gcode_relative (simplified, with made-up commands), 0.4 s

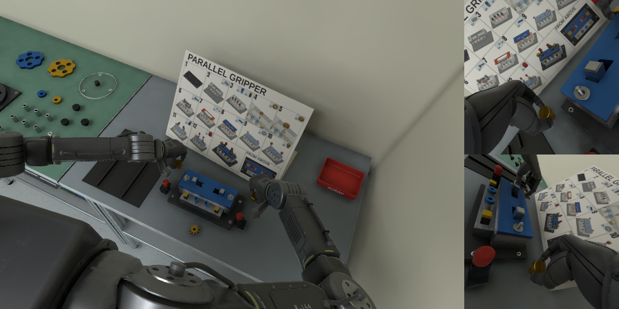R 479 -267 44, -1 0 -100, 76 65 0, 11, tips 13 23 105, 13 56 105, 6 38 53, -9 35 47, -18 35 43. L 518 -6 40, 0 0 -100, -92 40 0, 11, tips 13 -23 104, 12 -56 105, 6 -37 53, -9 -36 47, -18 -35 43. Base. Camera 70 -265 876, 53 11 -84, 28 -96 6

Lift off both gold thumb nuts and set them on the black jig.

T1 G91 G1 X0.0 Y0.0 Z-5.3 A0.0 B0.0 C0.0 S12.9
T1 M100 (thumb) -1.1 -16.2 4.2
T1 M100 (index) -2.5 16.9 4.8
T1 M100 (ring) 0.2 -1.0 0.2
T2 G91 G1 X-0.2 Y0.7 Z-4.7 A0.0 B0.1 C-0.1 S13.2
T2 M100 (thumb) -0.7 15.2 3.9
T2 M100 (index) -2.3 -17.3 4.9
